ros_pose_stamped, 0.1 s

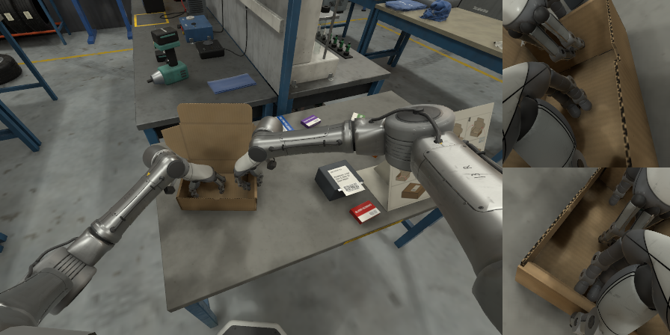R 606 27 50, 2 -30 -95, -5 95 -30, 20, tips 16 33 133, 25 69 135, 6 70 134, -11 46 63. L 584 189 18, 1 -1 -100, -40 92 -1, 73, tips 11 -7 134, 26 -96 135, 7 -96 135, -11 -44 71. Base. Head 3 49. Camera 130 6 696, 65 4 -76, 6 -100 0
right_pose: {position: {x: 0.6061, y: 0.0269, z: 0.0500}, orientation: {x: -0.029, y: 0.988, z: -0.154, w: 0.006}}
right_gripper: {position: 0.0202}
right_thumb: {thumb_x: 0.0157, thumb_y: 0.0330, thumb_z: 0.1333}
right_index: {index_x: 0.0255, index_y: 0.0686, index_z: 0.1347}
right_middle: {middle_x: 0.0064, middle_y: 0.0703, middle_z: 0.1342}
right_ring: {ring_x: -0.0109, ring_y: 0.0458, ring_z: 0.0627}
left_pose: {position: {x: 0.5838, y: 0.1892, z: 0.0181}, orientation: {x: -0.205, y: 0.979, z: -0.005, w: 0.002}}
left_gripper: {position: 0.0731}
left_thumb: {thumb_x: 0.0115, thumb_y: -0.0069, thumb_z: 0.1337}
left_index: {index_x: 0.0259, index_y: -0.0959, index_z: 0.1351}
left_middle: {middle_x: 0.0070, middle_y: -0.0964, middle_z: 0.1351}
left_ring: {ring_x: -0.0107, ring_y: -0.0436, ring_z: 0.0713}
base: {forward: 0.0000, left: 0.0000, turn_left: 0.000}
head: {pan: 0.059, tilt: 0.858}

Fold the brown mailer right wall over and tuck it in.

right_pose: {position: {x: 0.6076, y: 0.0223, z: 0.0520}, orientation: {x: -0.029, y: 0.994, z: -0.105, w: 0.005}}
right_gripper: {position: 0.0032}
right_thumb: {thumb_x: 0.0166, thumb_y: 0.0542, thumb_z: 0.1258}
right_index: {index_x: 0.0235, index_y: 0.0571, index_z: 0.1308}
right_middle: {middle_x: 0.0064, middle_y: 0.0563, middle_z: 0.1288}
right_ring: {ring_x: -0.0108, ring_y: 0.0457, ring_z: 0.0625}
left_pose: {position: {x: 0.5836, y: 0.1892, z: 0.0095}, orientation: {x: -0.203, y: 0.979, z: -0.013, w: 0.001}}
left_gripper: {position: 0.0581}
left_thumb: {thumb_x: 0.0124, thumb_y: -0.0128, thumb_z: 0.1338}
left_index: {index_x: 0.0259, index_y: -0.0960, index_z: 0.1351}
left_middle: {middle_x: 0.0069, middle_y: -0.0940, middle_z: 0.1353}
left_ring: {ring_x: -0.0107, ring_y: -0.0436, ring_z: 0.0714}
